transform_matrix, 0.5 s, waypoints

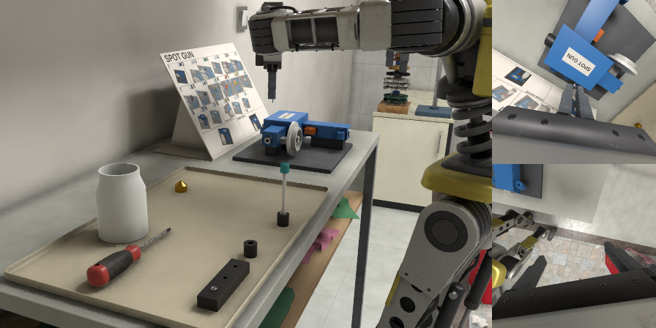R 330 -309 221, 0 0 -100, 71 -71 0, 110. L 523 18 153, -2 1 -100, -64 77 1, 8. Base. Camera -328 1050 391, 64 -70 -31, -74 -68 1
right matrix: 0.709 0.705 0.001 0.330 0.705 -0.709 -0.003 -0.309 -0.001 0.002 -1.000 0.221; gripper: 0.110
left matrix: -0.765 -0.644 -0.015 0.523 -0.644 0.765 0.006 0.018 0.008 0.015 -1.000 0.153; gripper: 0.008
base: 0.000 0.000 0.000

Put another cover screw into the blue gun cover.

right matrix: 0.709 0.705 0.001 0.330 0.705 -0.709 -0.001 -0.309 -0.001 0.001 -1.000 0.221
left matrix: -0.938 -0.348 -0.009 0.555 -0.348 0.938 0.000 -0.025 0.008 0.003 -1.000 0.113; gripper: 0.007
